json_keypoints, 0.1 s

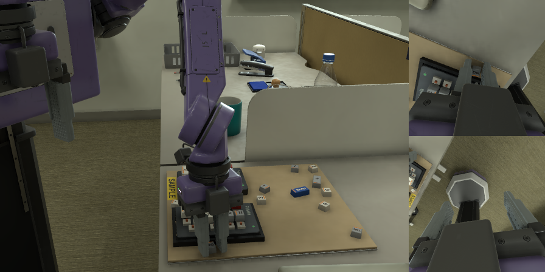R 387 -175 271, 0 0 -100, 0 -100 0, 94. L 492 53 27, 10 -7 -99, -59 -81 0, 21. Base. Camera 794 -404 466, -52 75 -40, 82 57 -1
{"right": {"points": [386.5, -174.8, 390.5, 386.6, -117.6, 270.6, 386.7, -231.6, 270.4]}, "left": {"points": [479.7, 60.7, 146.6, 479.6, 36.0, 27.4, 503.8, 69.1, 27.5]}, "base": [0.0, 0.0, 0.000]}

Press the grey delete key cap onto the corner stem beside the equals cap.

{"right": {"points": [386.4, -174.8, 390.5, 386.4, -117.7, 270.6, 386.6, -231.7, 270.4]}, "left": {"points": [479.9, 60.7, 146.3, 480.7, 37.2, 27.1, 503.2, 67.8, 27.2]}, "base": [0.2, 0.0, 0.000]}
